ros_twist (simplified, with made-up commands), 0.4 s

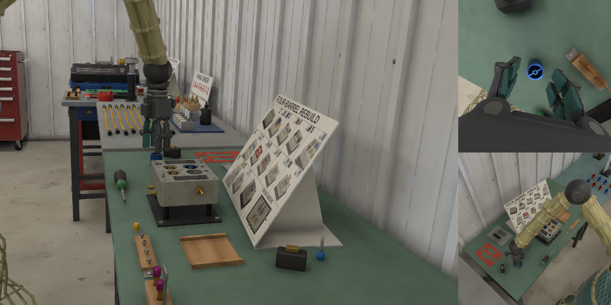R 622 98 74, -1 -1 -100, 41 -91 1, 60. Base. Camera 446 -1247 413, 29 92 -26, 96 -28 6

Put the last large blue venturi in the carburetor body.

twist: {linear: {x: 0.001, y: -0.002, z: -0.038}, angular: {x: 0.00, y: 0.00, z: 0.00}}
gripper: {position: 0.060}
cmd_vel: {linear: {x: 0.000, y: 0.000}, angular: {z: 0.000}}
